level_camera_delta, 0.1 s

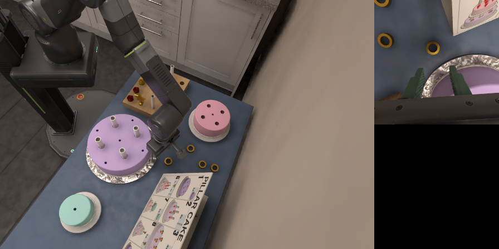R -6 781 303, -1 100 0, -68 0 -73, 43. Base. Camera 869, 9 88 47, 99 -11 0

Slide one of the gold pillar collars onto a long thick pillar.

R520528488500520499500 B500500500
